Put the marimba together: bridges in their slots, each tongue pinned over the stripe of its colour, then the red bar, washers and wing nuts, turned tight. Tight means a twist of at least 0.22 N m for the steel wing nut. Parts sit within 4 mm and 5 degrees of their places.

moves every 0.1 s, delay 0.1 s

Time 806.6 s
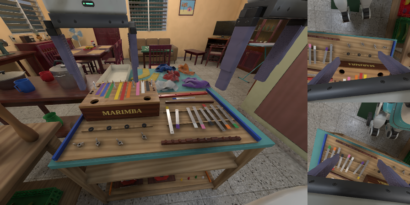C536 R555530310500600500406500466128e608483261 L470533316500600500406500466128e431483253 E481537

hold
R500498500 L500498500
R500494500e500494500 L500494500e500494500
R500488500e500486500 L500488500e500486500
R500482500e500481500 L500482500e500481500
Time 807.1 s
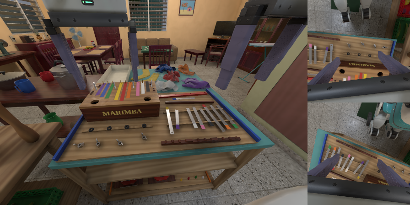C536 R555530310500600500406500466128e608484261 L470533316500600500406500466128e431484253 E481537

R500477500e499479500 L500477500e501480500
R500474500e498478500 L500474500e502480500
R500477500e499479500 L500477500e501480500
R500480500e500480500 L500480500e500480500
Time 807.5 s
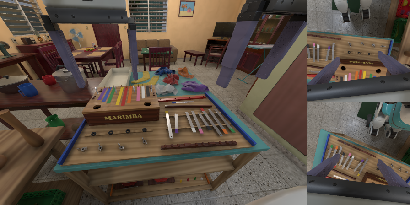C536 R555528310500600500406500466128e607484261 L469531316500600500406500466128e431484253 E481537

R500480500e500480500 L500481500e500480500
R500481500e501481500 L500482500e500480500
R500481500e501481500 L500481500e500480500
R500481500e500480500 L500480500e500480500
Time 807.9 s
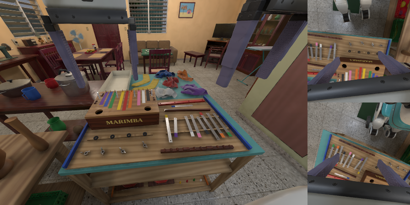C536 R555528310500600500406500466128e607484261 L469532316500600500406500466128e431484253 E481537

R500480500e500480500 L500480500e500480500
R500481500e500480500 L500481500e499481500
R500481500e500480500 L500481500e500481500
R500481500e500481500 L500481500e500481500
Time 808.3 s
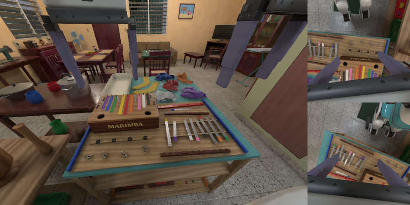C536 R555528310500600500406500466128e607484261 L469532316500600500406500466128e431484253 E481537

R500481500e500481500 L500481500e500481500
R500481500e501481500 L500481500e500481500
R500484500e502482501 L500484500e498481500
R500490500e502485501 L500490500e497483500
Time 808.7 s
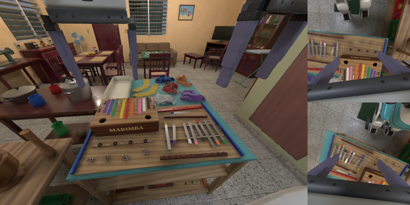C536 R555528310500600500406500466128e607484261 L469532316500600500406500466128e431484253 E481537

R500496500 L500496500
hold
hold
hold
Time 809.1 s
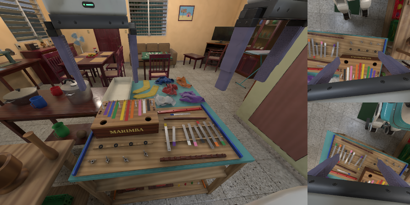C536 R555530310500600500406500466128e608483261 L469534315500600500406500466128e431483253 E481537

L500499500
hold
L500500501500501501500
L499502501501503502500
L498503501502505503500
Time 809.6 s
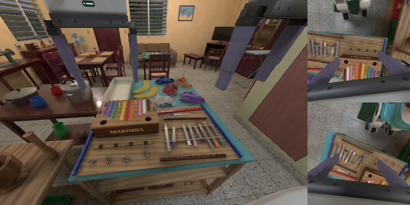C536 R555530310500600500406500466128e608483261 L469533316499600500406499467128e431483253 E481537

L497504502503509505500
L497505504504512508500
L497507505504515510500
L496507506505519512500
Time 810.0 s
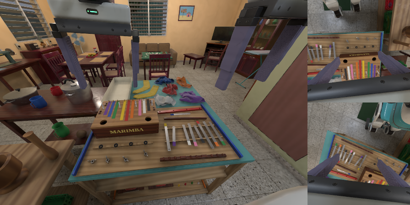C536 R555530310500600500406500466128e608483261 L468536317490599506402491482128e431482253 E481537

L495506508506522514500
L495505510506525516500
L497505511505528519500
L499503512505531521500
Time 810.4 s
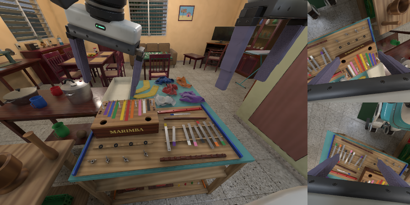C536 R555530310500600500406500466128e608483261 L466539321472594521406469515128e433481252 E481537

L502500514505535524500e508493493
L505498514504538527500
L511496514503540530500
L518494514503543533500
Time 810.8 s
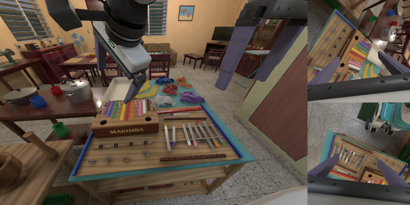C536 R555530310500600500406500466128e608483261 L467539327457577547446437555128e437479250 E481537

L525494511502545536500
L534494508502546539500
L542496506504545539500
L546501506507542532500
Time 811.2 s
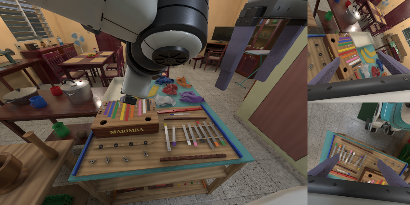C536 R555530310500600500406500466128e608483261 L480536331464551578531428562128e441477247 E481537

L546509508508536518500
L542518510507530503500e494504505
L539527508502526490500e491505506
L535536500496523482500e487507508
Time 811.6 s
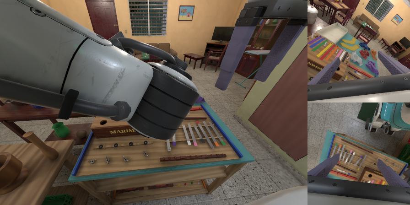C536 R555530310500600500406500466128e608483261 L500542335500536593570433526128e442477247 E481537

L530545490489521480500e484509510
L525553478483520483500e484510510
L523554466479521487500e484510509
L522549456479523493500e484509508
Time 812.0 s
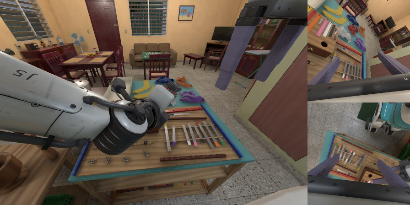C536 R555530310500600500406500466128e608483261 L513563328540547579557420519128e436480251 E481537

L521541450482526499500e484509507
L517533448485530504500e484509506
L509526449490532508500e483509505
L500523453494532511500
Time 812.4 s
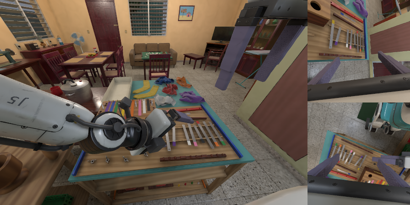C536 R555530310500600500406500466128e608483261 L521580306565564542565425514128e429485255 E481537

L489523458496531513500e484511505
L479522466497529514500e484511504
L471521475499526516500e486510504
L467517485501523516500e488509503
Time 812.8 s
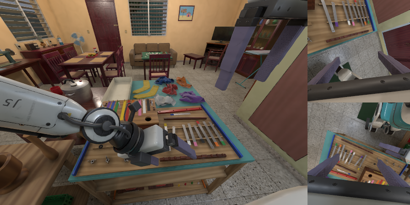C536 R555530310500600500406500466128e608483261 L515590289562578509578440485128e422489257 E481537

L464514495502520516500e489509503
L463511503503517516500e490509503
L462507510503514516500e492507502
L462505513503512515500e493507502
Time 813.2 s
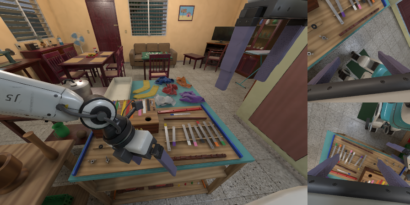C536 R555530310500600500406500466128e608483261 L499596288542591497583461459128e417493258 E481537

L463502515503510515500e494506502
L463501516503508514500e495505502
L465500516503506513500e495505501
L468498515503504512500e496505501
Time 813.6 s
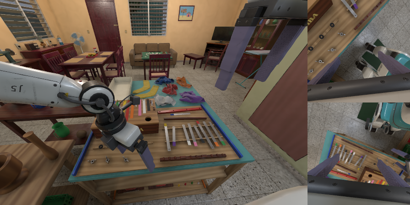C536 R555530310500600500406500466128e608483261 L482596295521598497582481446128e414496259 E481537

L471498514502503511500e497504501
L475497512502503509500e497503501
L479497509501502507500e497503501
L483498507501501506500e499501501
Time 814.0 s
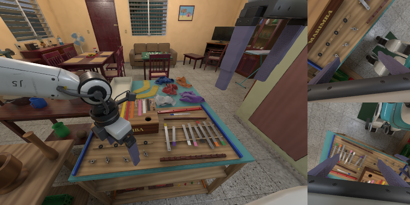C536 R555530310500600500406500466128e608483261 L470595300506600499581495442128e411498259 E481537

L488499505501501505500e500501501
L494499503
hold
hold
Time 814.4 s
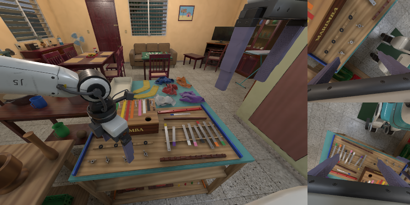C536 R555530310500600500406500466128e608483261 L465595302500600500581500441128e411499259 E481537

hold
B500500498
B500500492
B500500482
B500500471
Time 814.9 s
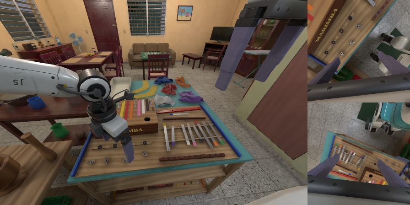C536 R555530310500600500406500466128e608483261 L466595302500600500581500441128e411499258 E481537

B500500461
R501500500 B500500452
L501500500 B500500445
R501500499 B500500438
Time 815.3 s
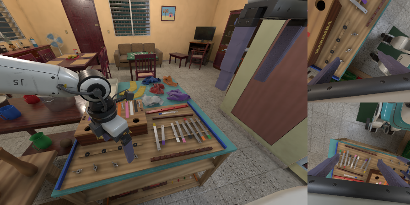C536 R555530310500600500406500466128e607483263 L466595302500600500581500441128e410499257 E481537

B500500432
B500500428
B500500424
B500500422
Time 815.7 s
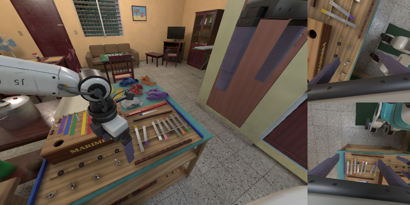C536 R555530310500600500406500466128e607483263 L466595302500600500581500441128e410499256 E481537

B500500422
B500500423
R500500500 B500500425
B500500428
